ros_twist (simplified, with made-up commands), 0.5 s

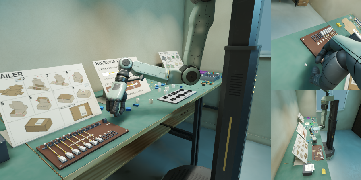R 336 347 810, 0 0 -100, -24 97 0, 2, tips 22 41 129, 24 71 130, 8 52 89, -13 49 80. Base. Camera -208 944 1157, 57 -78 -26, -81 -59 -2

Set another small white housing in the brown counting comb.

twist: {linear: {x: -0.006, y: 0.000, z: -0.010}, angular: {x: 0.01, y: -0.01, z: 0.11}}
gripper: {position: 0.002}
thumb: {thumb_x: 0.000, thumb_y: 0.000, thumb_z: 0.000}
index: {index_x: 0.000, index_y: 0.000, index_z: 0.000}
middle: {middle_x: 0.000, middle_y: 0.000, middle_z: 0.000}
ring: {ring_x: 0.000, ring_y: 0.000, ring_z: 0.000}
cmd_vel: {linear: {x: 0.000, y: 0.000}, angular: {z: 0.000}}
